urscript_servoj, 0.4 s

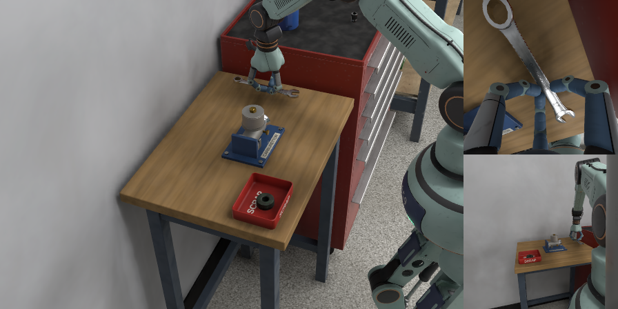R joints 50 49 79 6 48 127, 377 -459 31, 0 1 -100, -100 0 0, 11, tips 0 -9 133, 21 12 133, -7 3 133. Torso joints 304. Base. Camera 538 982 1054, -2 -75 -66, -100 7 -5
servoj([0.8658, 0.8632, 1.3742, 0.1056, 0.8458, 2.2086])
rq_move(236)
set_thumb([0.000, -0.009, 0.133])
set_index([0.021, 0.012, 0.133])
set_middle([-0.007, 0.003, 0.133])
set_torso([0.304])
set_base([0.000, 0.000, 0.0000])

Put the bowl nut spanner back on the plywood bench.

servoj([0.8740, 0.9118, 1.3604, 0.0991, 0.8085, 2.2285])
rq_move(255)
set_thumb([0.000, -0.005, 0.130])
set_index([0.015, 0.009, 0.130])
set_middle([-0.002, 0.001, 0.129])
set_base([0.000, 0.000, 0.0001])
